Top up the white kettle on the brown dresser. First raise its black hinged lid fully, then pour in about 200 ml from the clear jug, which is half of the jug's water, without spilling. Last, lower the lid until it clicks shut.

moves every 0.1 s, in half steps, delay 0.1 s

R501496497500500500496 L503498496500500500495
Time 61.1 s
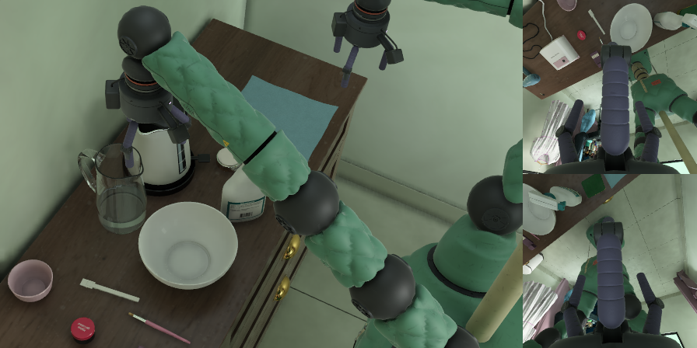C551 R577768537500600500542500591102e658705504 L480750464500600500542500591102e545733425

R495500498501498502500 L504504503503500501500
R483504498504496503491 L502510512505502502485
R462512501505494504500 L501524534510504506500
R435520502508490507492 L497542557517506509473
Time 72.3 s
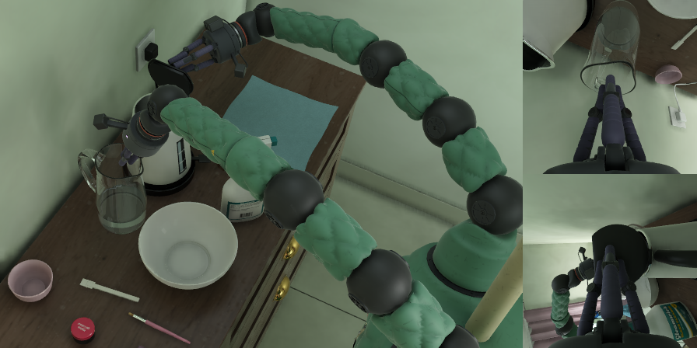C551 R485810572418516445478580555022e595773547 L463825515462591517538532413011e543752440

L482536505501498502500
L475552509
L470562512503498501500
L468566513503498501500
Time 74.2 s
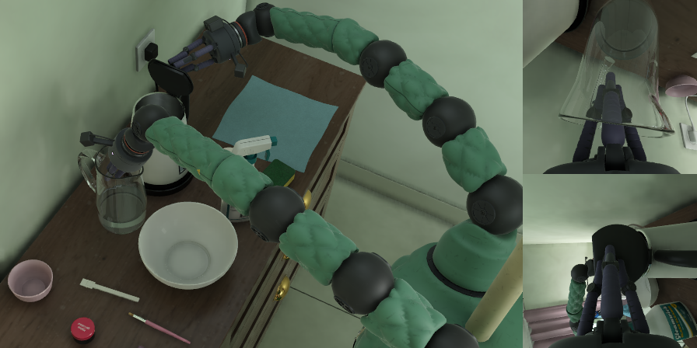C551 R485810572418516445478580556022e595773547 L454844519462591517540533414037e539774447

hold
L501494497
hold
L501492497502498503500
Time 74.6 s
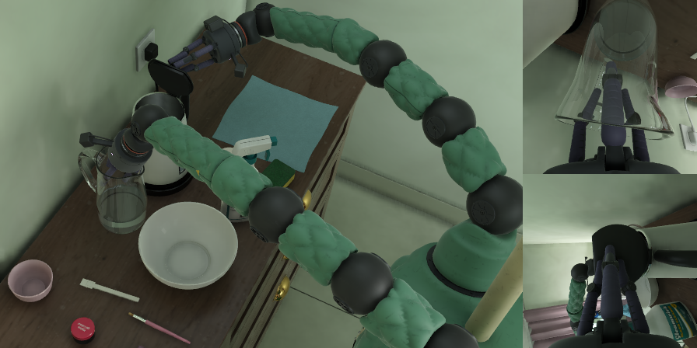C551 R485810572418516444478580555022e595773547 L454844519463591517540532414049e539774447

hold
hold
hold
hold
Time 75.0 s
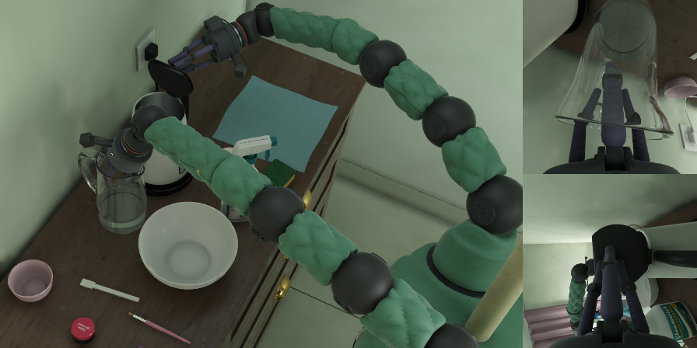C551 R485810572418516444478580555022e595773547 L454844519462591517540532414049e539774447

hold
hold
hold
hold
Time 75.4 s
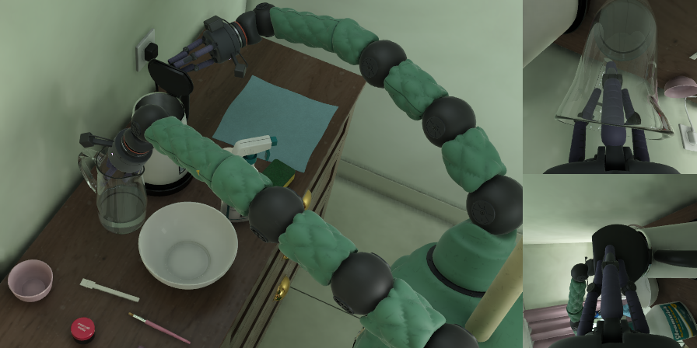C551 R485810572418516444478580556022e595773547 L454844519463591517540532414049e539774448

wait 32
L502492499504496503500
L502492499507488501500
L502492499512474498500
L503494498520458495500
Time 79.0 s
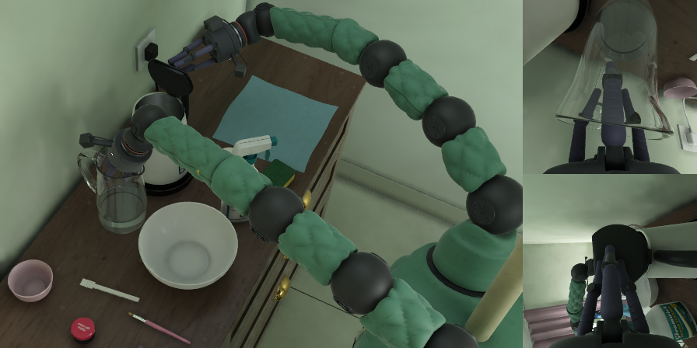C551 R485810572418516444478580556022e595773547 L454844519462591517547534419050e539775448

L503494496526444493500
L503496496529436491500
L503496498532430487500
L505500497531430485500
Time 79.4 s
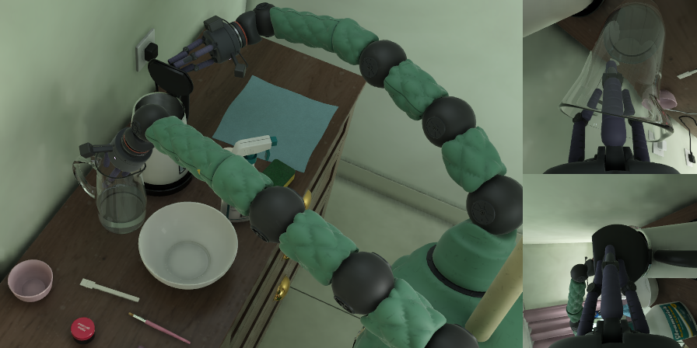C551 R485810572418516444478580556022e595773547 L453843519461590517569541440051e539774447

L507502496532428484500
L507504496532428484500
L505504497533428486500
L508504498533428486500
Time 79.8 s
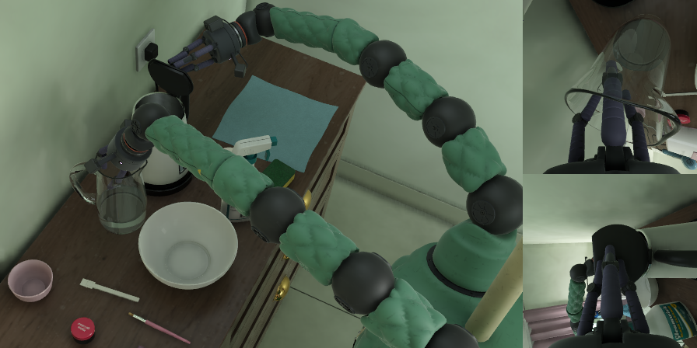C551 R485810572418516444478580556022e595773547 L453843519461590517588542478050e539775448

L507506496532428484500
L508506498532428484500
L506508499533428486500
L506510499533428486500
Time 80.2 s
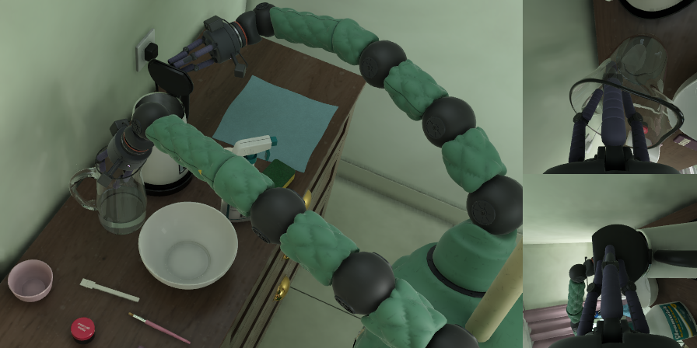C551 R485810572418516445478580556022e595773547 L453842519461591516591535523048e540776448

L505510502535428485500
L505512502536428487500
L504512503536428487500e503524501
L504512500534428488500e503522501
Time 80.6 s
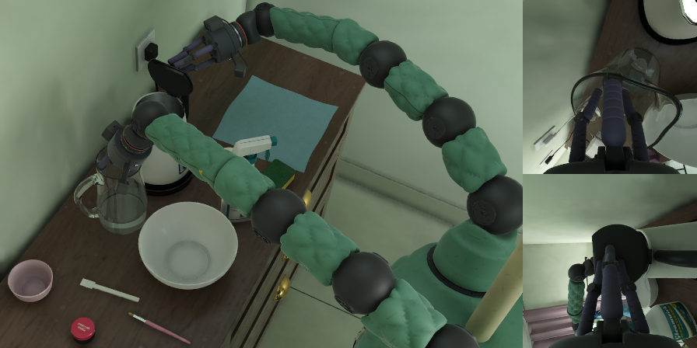C551 R485810572418516445478580556022e595773547 L454842519462591516576521561047e540777448

L504514500534428488500e502526503
L503514498534428488500e504526500
L503514498534428488500e501522502
L503516498533428486500e497510499
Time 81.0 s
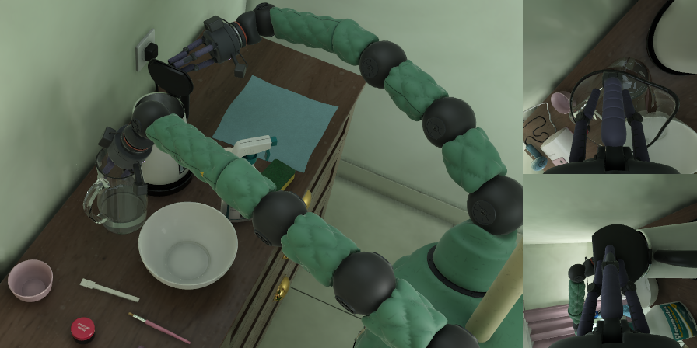C551 R485810572418516445478580556022e595773547 L453841519461591517552507585048e541779449

L506516499533428486500
L506516499533428486500
L505516497533428486500
L505516497531430485500
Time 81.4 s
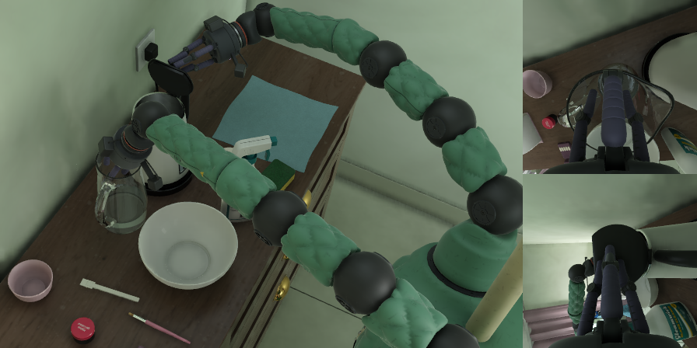C551 R485810572418516445478580556022e595773547 L453841520461590518517488598051e541778448

L507516496527438487500
L507514496522450490500
L506514494516466491500e497510499
hold
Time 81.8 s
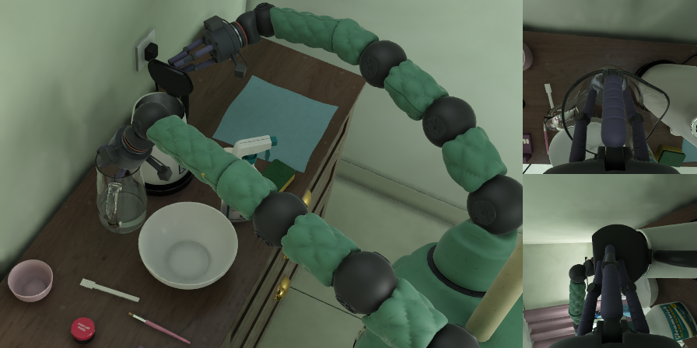C551 R485810572418516445478580556022e595773547 L453842520460590518487476596051e541779448

hold
L508512493501496497500
hold
hold
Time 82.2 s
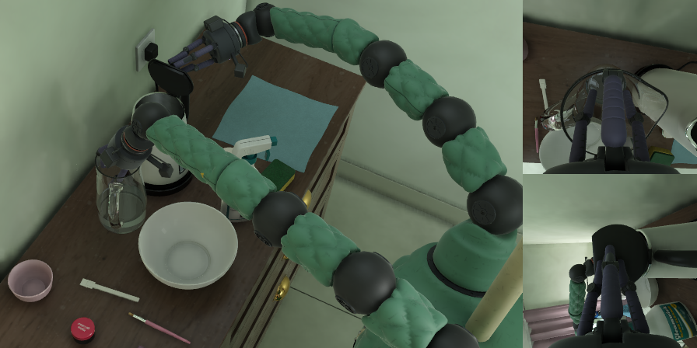C551 R485810572418516445478580556022e595773547 L453842520461590518483474595051e541779448

hold
L506512494499500498490
L506512494500500500490
L506512494500500500490
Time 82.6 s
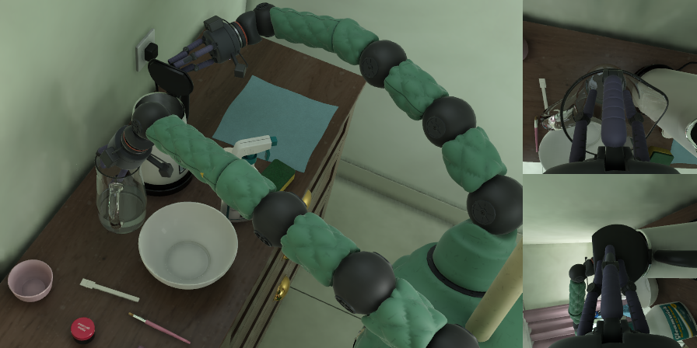C551 R485810572418516445478580556022e595773547 L453842520461590517483474595050e541779448

L506510494
L504498495500500500465
L504498495
hold
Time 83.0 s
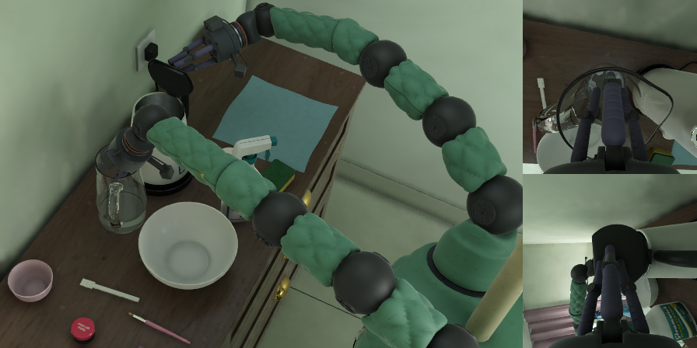C551 R485810572418516445478580556022e595773547 L454843520461590517483474595021e541779448

hold
hold
hold
L506494494
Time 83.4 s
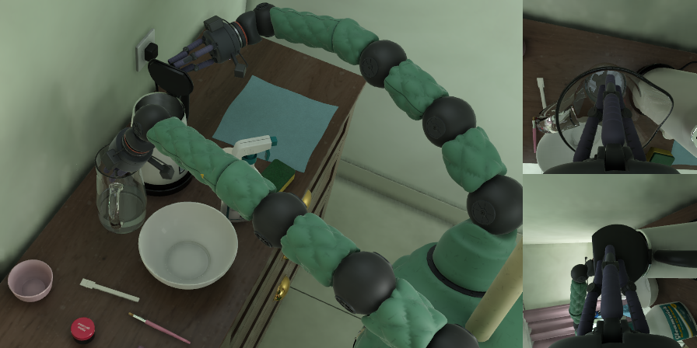C551 R485810572418516445478580556022e595773547 L454844520461590517483474595012e541779448

L508486493
L513472490
L520454487
L527436483
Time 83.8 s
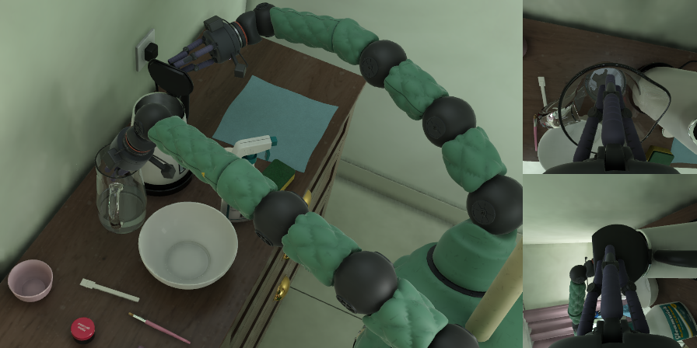C551 R485810572418516445478580556022e595773547 L455841519461590517483474595012e541775447

L535422480
L537416479500502500500
L538418479497504499500
L535430476492510502500
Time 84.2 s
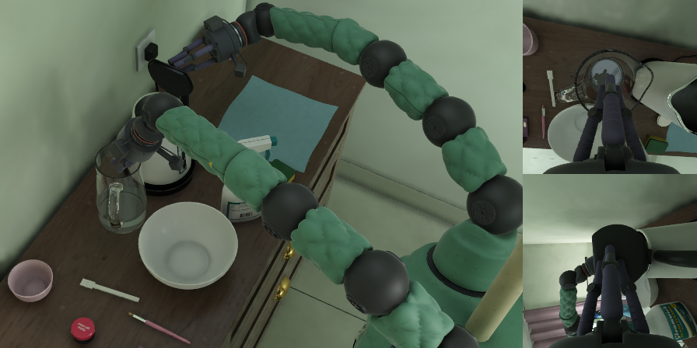C551 R485810572418516445478580556022e595773547 L460829517461590518484474595012e544763442

L528444473487518505500
L523460471482526508500
L519472469476532511500
L515482466473536513500
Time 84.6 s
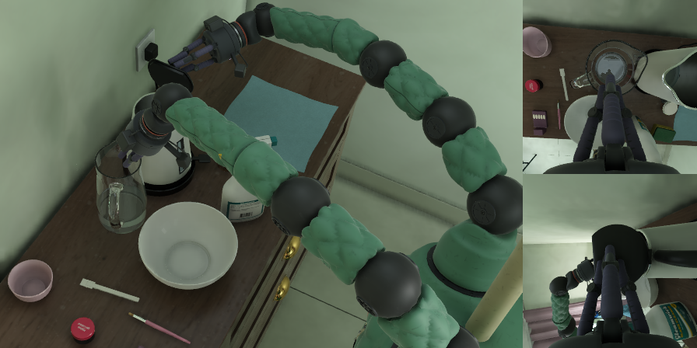C551 R485810572418516445478580556022e595773547 L464822513459590515496482598012e547754438

L514486464472538516500
L514488464472538516500
L514490464472538516500
L514494467471538514503
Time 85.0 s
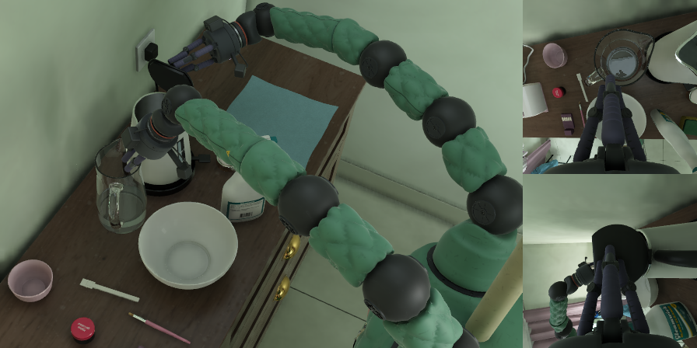C551 R485810572418516445478580556022e595773547 L466820508454588510517498599012e550749435

L514496467471538514500
L514498467471538514506
L514502467472538516500
L514502467472540516504
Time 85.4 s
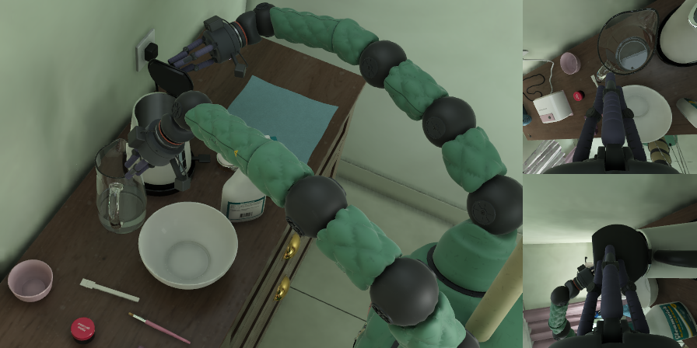C551 R485810572418516445478580556022e595773547 L468820502448585506539517591020e552745432

L514504467472540516500
L513504465471540514503
L512504468471538514500
L512504468471538514503
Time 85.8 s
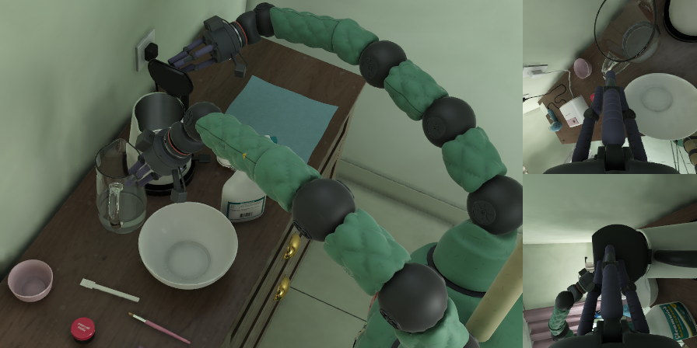C551 R485810572418516445478580556022e595773547 L470821498443582505555534576026e554742428

L512504468472538516500
L512506468470538517504
L511508471470536517500
L508512477469534518503
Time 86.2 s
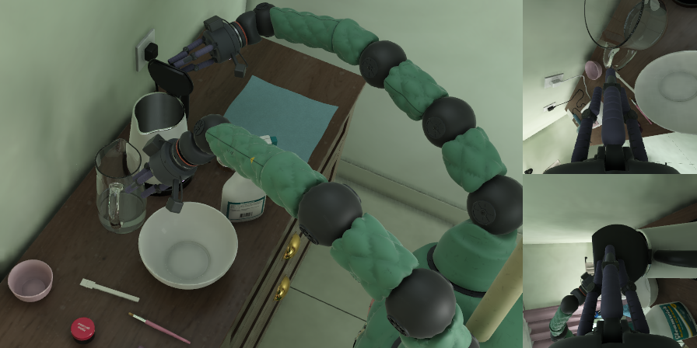C551 R485810572418516445478580556022e595773547 L472823493437577504565550557033e556740424

L505516484468532520500
L501522490464528522504
L499524494465526524500
L498526497464524525504
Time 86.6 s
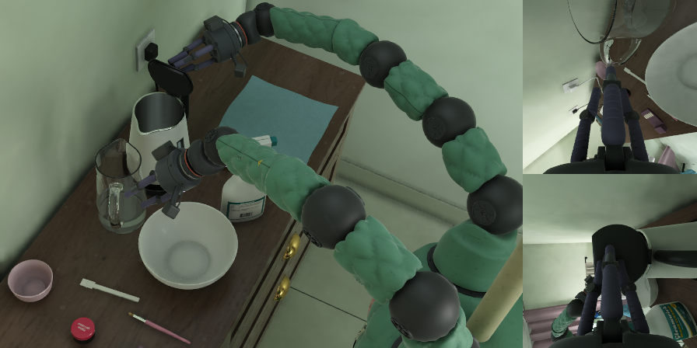C551 R485810572418516445478580556022e595773547 L472827492429570501566566536040e557742425

L496526497464524525500
L496526497464524525504
L496524497464524525500
L496526497464526525504
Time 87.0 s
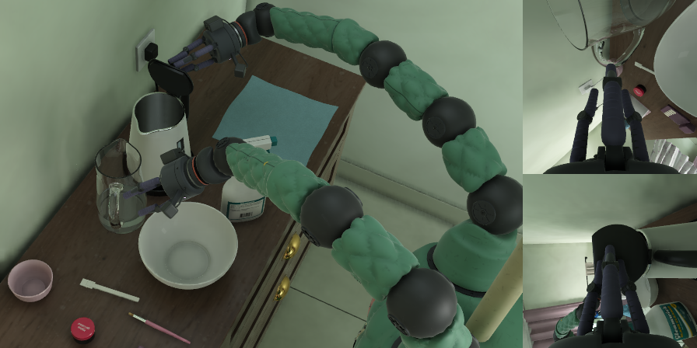C551 R485810572418516445478580556022e595773547 L471830492421561498560578516045e557747428

L497526499464526525500
L497528499465524527504
L497526499465524527500
L497528499464524525503
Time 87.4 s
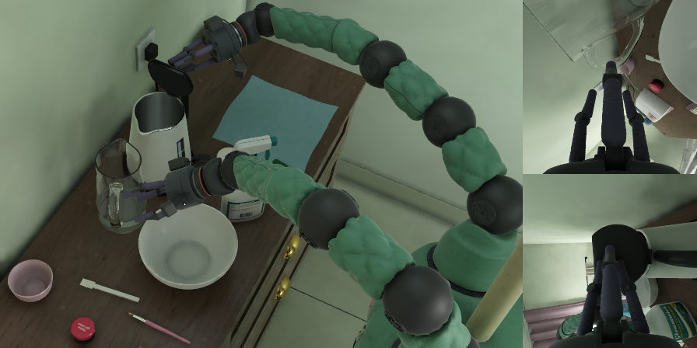C551 R485810572418516445478580556022e595773547 L470835492413549498549587492053e557753431

L497526499464524525500
L498528501464526525503
L499532503465526527500
L500532504466524526500
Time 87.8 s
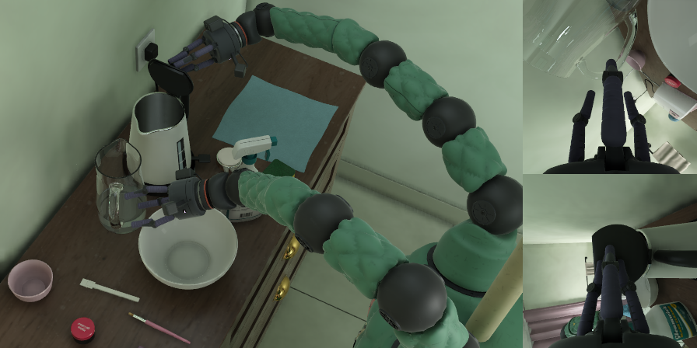C551 R485810572418516445478580556022e595773547 L470840493407537502535588468058e556759432

L504536507469522522500
L504532507474518519500
L506526506478514514500
L504518503487510510500
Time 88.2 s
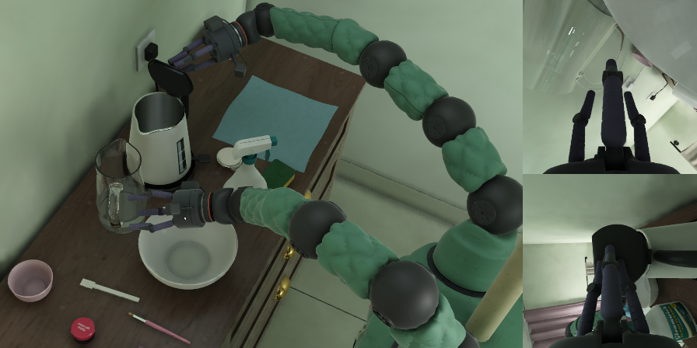C551 R485810572418516445478580556022e595773547 L470846494404527507520584450058e554766434

hold
hold
hold
hold
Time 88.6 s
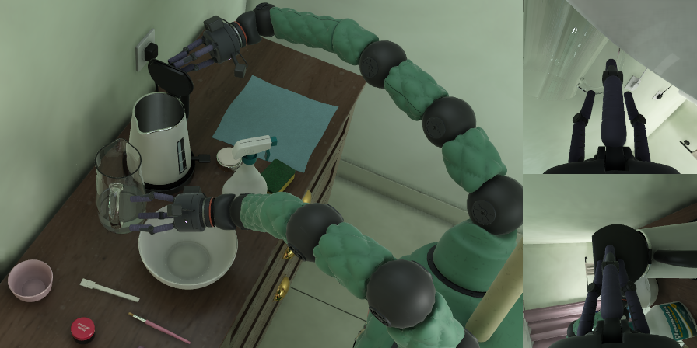C551 R485810572418516445478580556022e595773547 L470847494404526508518584449058e554767434

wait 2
L489498497500498500500
L476502495498496501500
L461506496498490501500
L452510500500488500496
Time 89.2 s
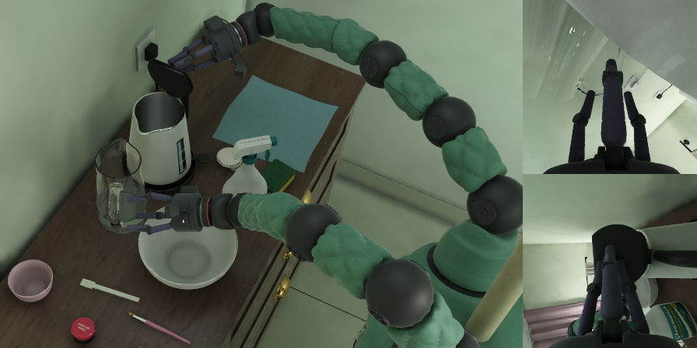C551 R485810572418516445478580556022e595773547 L466848494403526505519583448058e553769435

L448508502500486500500
L448510502500488500490
L453508499500492500500
L460508497500494500493
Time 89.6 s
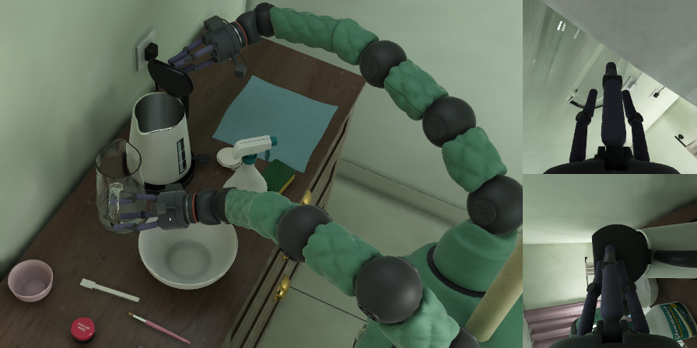C551 R485810573418516445478580556022e595773547 L459850495403526500522583450048e550775438

L468502495
L476496495500498500497
L487490493
L494486494500500500490
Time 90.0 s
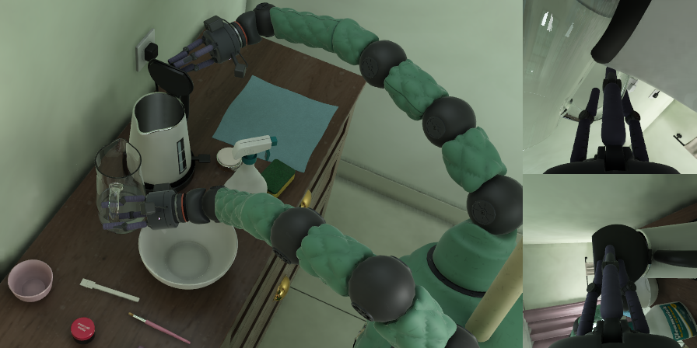C551 R485810573418516445478580556022e595773547 L455850494403526498523583450040e548777439

L498486492
L499490494500500500467
L500492496
hold
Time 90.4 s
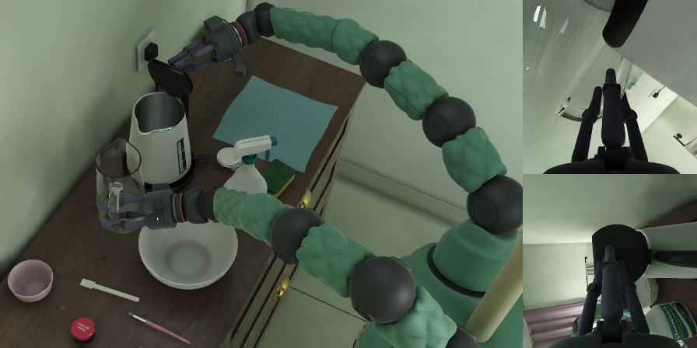C551 R485810573418516445478580556022e595773547 L454849494403526498523584450029e548776438

hold
hold
hold
hold
